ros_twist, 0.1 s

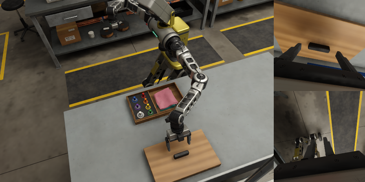R 339 -281 191, 0 1 -100, -6 -100 -1, 26. L 324 747 110, 3 32 -95, -100 8 0, 110. Base. Camera 652 1148 1238, -18 -60 -78, -92 38 -8

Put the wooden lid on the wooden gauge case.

right_twist: {linear: {x: 0.000, y: 0.000, z: 0.000}, angular: {x: 0.00, y: 0.00, z: 0.00}}
right_gripper: {position: 0.026}
left_twist: {linear: {x: -0.005, y: 0.084, z: -0.099}, angular: {x: 0.00, y: 0.00, z: 0.00}}
left_gripper: {position: 0.110}
cmd_vel: {linear: {x: 0.000, y: 0.000}, angular: {z: 0.00}}
